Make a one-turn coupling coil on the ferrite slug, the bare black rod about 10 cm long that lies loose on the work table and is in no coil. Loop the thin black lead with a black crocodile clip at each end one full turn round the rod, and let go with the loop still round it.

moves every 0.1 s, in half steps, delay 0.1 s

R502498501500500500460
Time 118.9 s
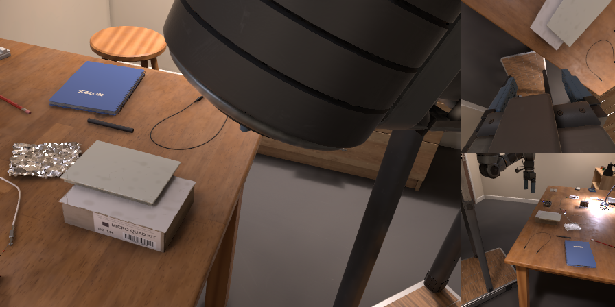C535 R507578390500600500449500586094e510511301

R498500507500502500460
R490506517500504500460
R476514534500510500460
R464524550500514500460
R453532563500518500461
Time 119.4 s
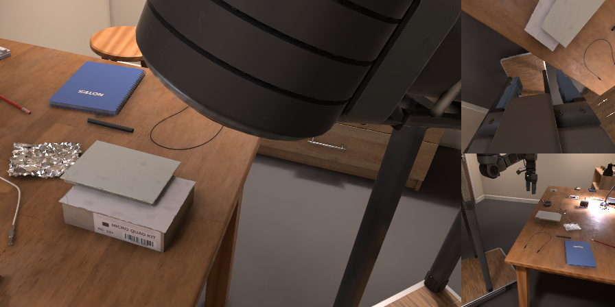C535 R502581396501600500455501589064e504514307

R446536575501522502500
R442540581501524502500e444532582
R440540581501524502500e450532580
R440540581501522502500e455536583
R440540581501522502500e460538580
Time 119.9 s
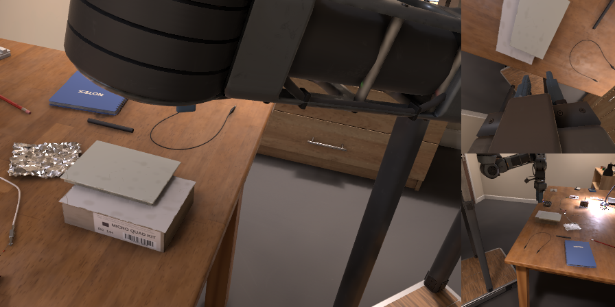C535 R488591414501600500472501596034e492521323

R440540581501524502500e465540582
R440540581501524502500e470540579
R440542581501524502500e475538582
R440540583502524501500e479538583
R440540583502524499500e484540583
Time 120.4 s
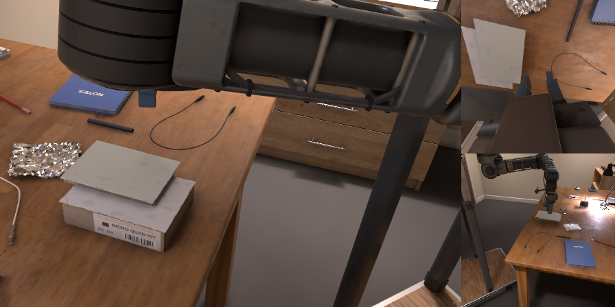C535 R470603437500600500495500600034e482533349

R439542579501524502500e488542584
R440548577501524502500e493540587
R444556574501526502500e498544588
R455562560501524502500e500546575
R469564544502520501500
